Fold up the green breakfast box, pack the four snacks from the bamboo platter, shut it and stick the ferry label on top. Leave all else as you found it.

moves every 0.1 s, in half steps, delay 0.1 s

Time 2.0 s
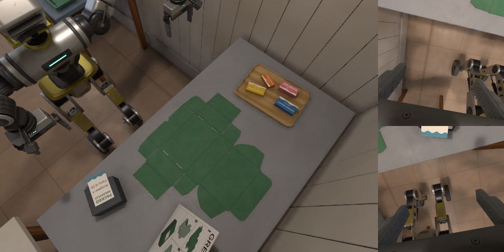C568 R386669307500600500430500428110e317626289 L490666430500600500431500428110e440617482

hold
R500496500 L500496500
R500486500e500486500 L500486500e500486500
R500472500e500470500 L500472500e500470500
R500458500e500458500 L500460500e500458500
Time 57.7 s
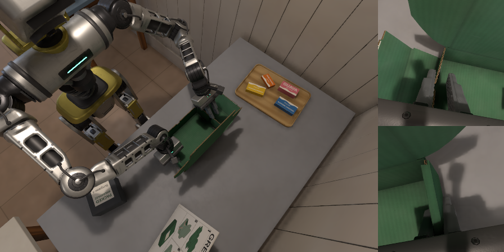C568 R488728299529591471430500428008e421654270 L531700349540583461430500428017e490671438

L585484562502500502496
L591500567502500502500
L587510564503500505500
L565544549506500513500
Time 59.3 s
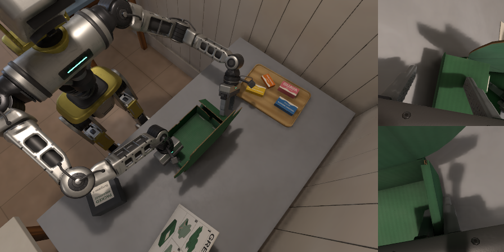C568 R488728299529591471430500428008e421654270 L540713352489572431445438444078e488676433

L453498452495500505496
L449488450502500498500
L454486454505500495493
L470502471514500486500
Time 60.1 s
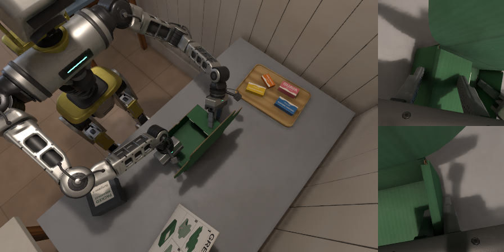C568 R488728299529591471430500428008e421654270 L529715340500581441438453436049e487678431

L498534500526500476490
L502534502526500476489
L500538502526502476490
L507544507528502474490
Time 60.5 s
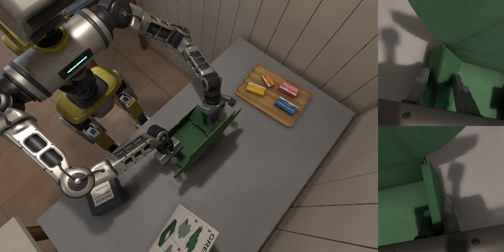C568 R488728299529591471430500429008e421654269 L530720341518589458432481429031e488678428

L509548509526502478483
L512542512516500486500
L505544507507500497500
L503536507
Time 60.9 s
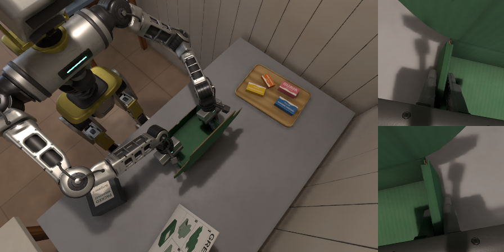C568 R488728299529591471430500429008e421655270 L531726342530591471430500429015e488680425

hold
hold
L501510504502500502493
L501510504502500502493
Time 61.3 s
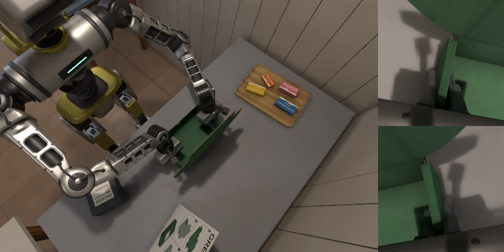C568 R488728299529591471430500429008e421655270 L531728342530591471430500428014e488680425

L500510502502500502494
L500510502502500500495
hold
hold
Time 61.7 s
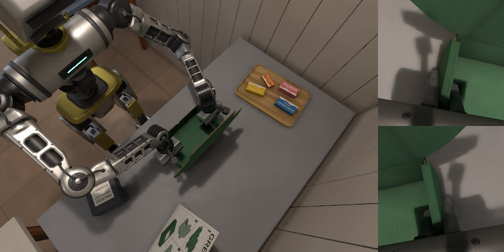C568 R488728299529591471430500429008e421654270 L531728343530591472430500428008e488680425

hold
hold
hold
hold
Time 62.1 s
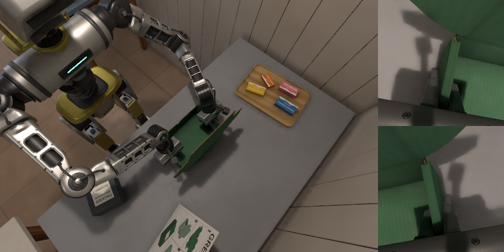C568 R488728299529591471430500429008e421654270 L532728343530591472430501428008e488680425

R495510495 L505510505
R489510490 L513512510500500502500
hold
R490510488500500500510 L515512510500500500510
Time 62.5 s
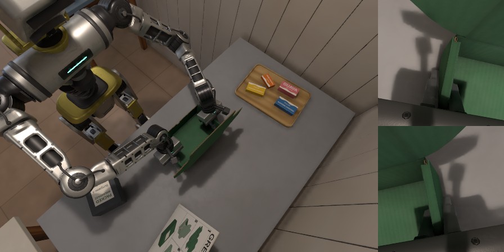C568 R488728299529591471430500429008e421655270 L531728343529591471430500429008e488680425

R490510488500500500504 L515512510500498500504
L509512507500500502500
hold
R495512491
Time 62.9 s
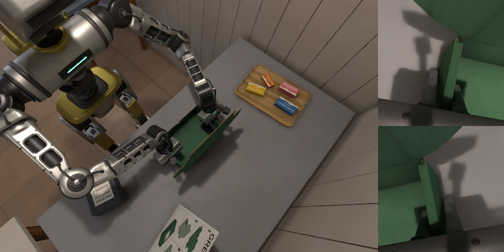C568 R487728299529591472430500429014e421655269 L532729343529591471430499429013e488679425

R494524489
R494538489e497510504 L513512510
R492550489
R492556487
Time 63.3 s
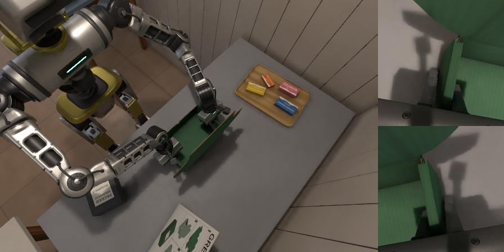C568 R487730299529592473430501429013e421655269 L532729343529591471430500429013e488679425

R492558487 L513512510
R490554484 L513514510
R493540483 L513526510
R493524483 L513540510
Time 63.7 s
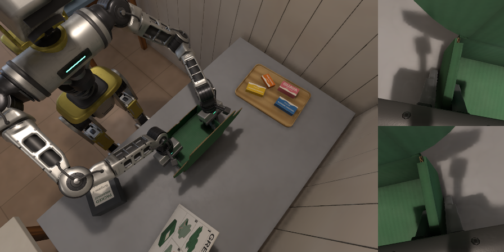C568 R487730300528593475430502428013e421655269 L532729343529591471430500429014e488679425

R495512483 L512552512
R494502485 L512560512
R504504499502500500500 L504504499500500500500
hold
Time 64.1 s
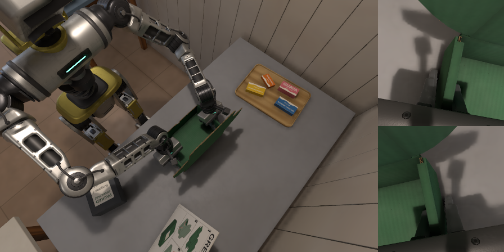C568 R487730300526593474430500429012e421655270 L532730343528592473430500429013e488680424

L507506495496500499500
hold
hold
R505502495494500497509 L501506504498500498510
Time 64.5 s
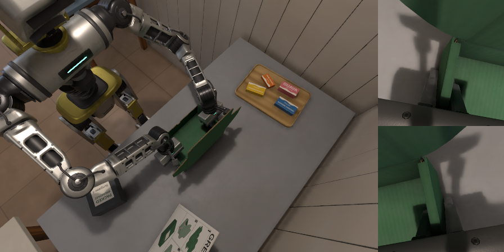C568 R488730300527593475430501429012e421655270 L532729342528592471430499429012e488680424

R509498493491498495500 L499506504499498496500
L497506504
R505502497497500495500 L497508506
R502504498
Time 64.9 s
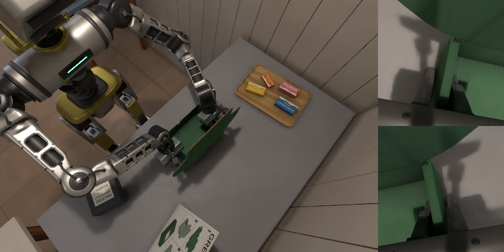C568 R489729299529591471430500428021e422655270 L532729342530591471430500428022e488680425

L501508504
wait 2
R500504500500500500497 L501508504498500500497
R500504498 L502508502
R500504498500500500497 L502508502500500500497
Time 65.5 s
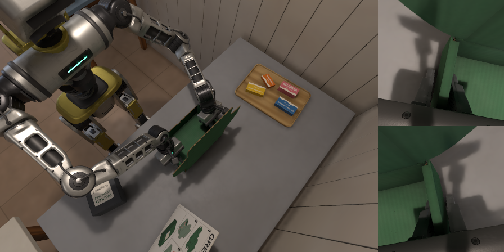C568 R489729299530591471430500428018e422655270 L532729342530591471430500428019e487680425

hold
R500504498500500500497 L502508502500502500497
hold
R500504498498500500497 L502506502500500500497
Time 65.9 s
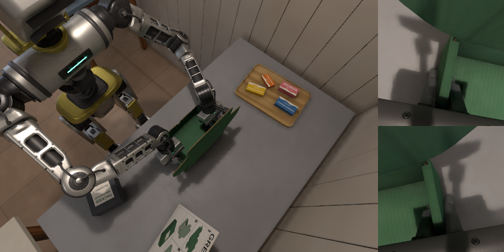C568 R489729299529591471430500428012e422655270 L532729342529591471430500429013e487680425

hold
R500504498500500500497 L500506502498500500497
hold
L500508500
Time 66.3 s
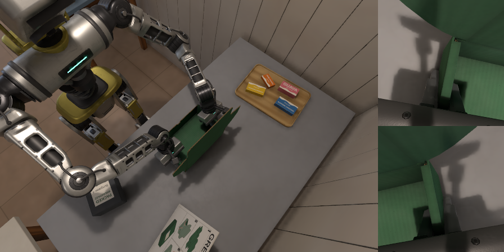C568 R489729299529591471430500428009e422655270 L532729343529591471430500428009e488680425

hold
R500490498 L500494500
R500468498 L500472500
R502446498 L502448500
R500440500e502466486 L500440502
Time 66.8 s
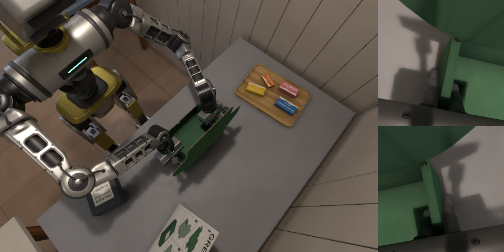C568 R489725299529591471431499428009e421652268 L532725343529591471430500428010e489679425

R500454500 L502454502
R500478500 L502478500
hold
R500500500
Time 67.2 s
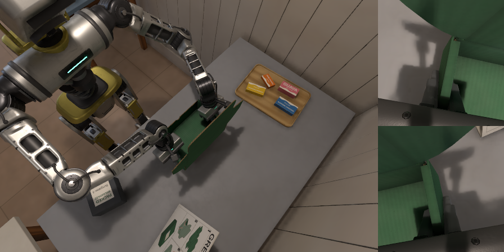C568 R489717299529591471430499428009e422648267 L532717343529591471430499428009e490677426

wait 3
L500500502
R502500500
hold
L500500500
hold
B499500500
B494500495
B484500487
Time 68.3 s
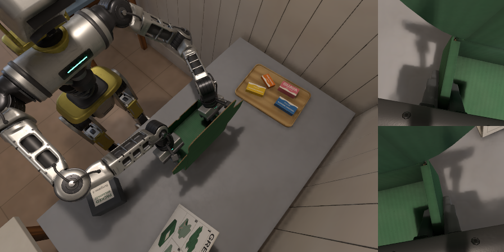C568 R489717299529591471431499428009e421648268 L532717343529591471430499428009e490677426

B472501476
R496498501500502498500 B460501467
L498498500 B451502459
B443502453
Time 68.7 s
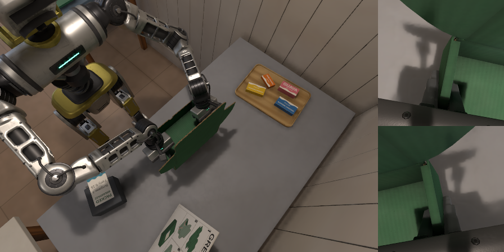C568 R473717300527591469425500434009e399649276 L519717341527591468425499434009e483677427

R498498500500502500500 B438503448
B435503445
B434504444
L500500500 B435504445
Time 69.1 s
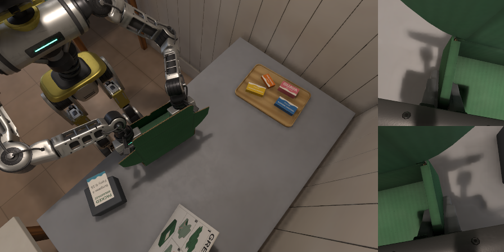C568 R440717307522591465415500447009e363649294 L493717339522591465415499447009e470677430

B438503448
B444502453
B452502459
L502502500 B461502467
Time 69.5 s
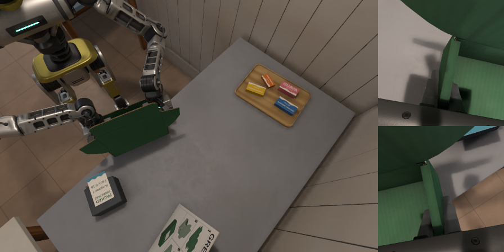C568 R411717318516591462408500460009e335649316 L468717342516591462408500460009e460677435

B472501476
R502502498 B483500486
R504502499 L504502501
B500500505
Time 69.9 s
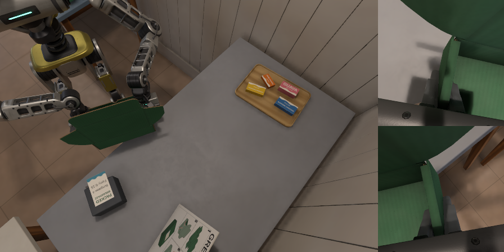C568 R400717324514591461406500466009e326649325 L458717345514591461406500466009e456677438

L502500500 B501500515
B500500524
B499500532
L500500502 B499500540
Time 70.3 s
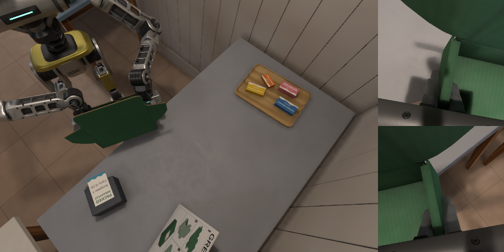C568 R406717326516591462408500461009e333649323 L462717350516591462408500461009e456677444

B500500548
R502500500 B500500555
L500500502 B500500561
L500500502 B500500567
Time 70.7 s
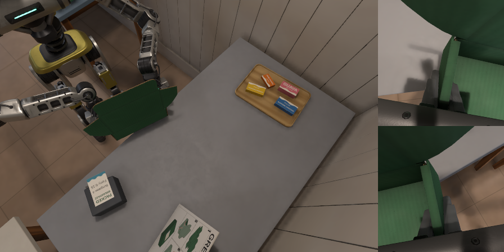C568 R423717338522591465416500446009e350649323 L474717372522591465416499445009e452677462

B500500572
L500500502 B500500576
B500500580
R500498500 B500500582
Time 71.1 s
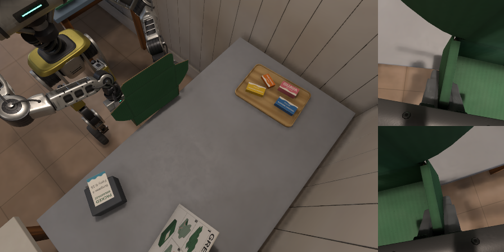C568 R438717355529591470428500430009e374649326 L483717398529591470428499430009e441677485

B500500583
B500500583
R500500500 B500500582
B500500580
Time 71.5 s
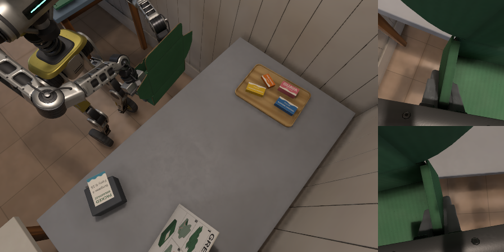C568 R454717380535591478448500415009e398649336 L486717433535591478448499415009e424677507

B500500577
B500500574
B500500569
B500500564
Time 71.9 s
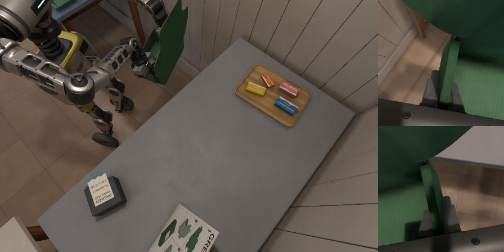C568 R462717406539591487468500405009e417649350 L481717464539591486469499405009e405677522

R500500498 B500500557
L500500498 B500500550
B500500543
B500500535
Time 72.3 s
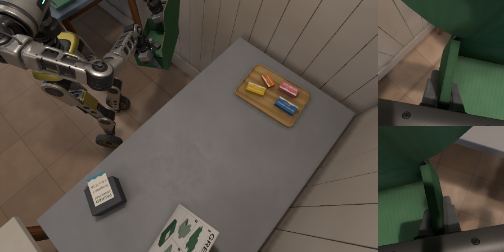C568 R464717427541591494486500401009e428649362 L472718488541591494486499401009e390677530

B500500526
R500500498 L500498498 B500500517
R501500496 B500500508
B503500499
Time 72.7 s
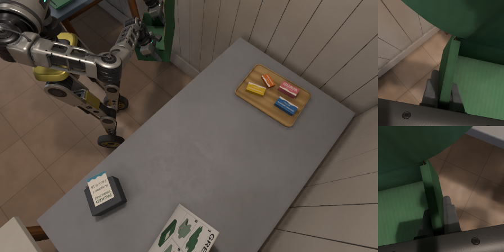C568 R464717433541591496491500400009e432649366 L469717494541591496491499400009e384677532

L500500498 B511500488
B522500477
B533499466
R502502498 B542498456
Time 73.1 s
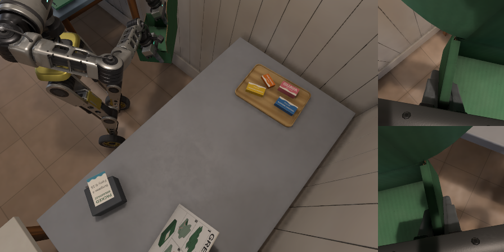C568 R470717427541591494486500401009e436649361 L478717488541591494487499401009e399677529

L502500498 B550497447
B556497440
L502500498 B562497434
R500500498 B566496430
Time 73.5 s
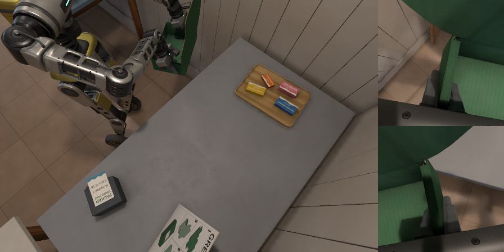C568 R490717406539591488470500405009e446649345 L508717465540591487471499404009e439677517

L500500498 B568495427
B568495427
B567495428
B565496431
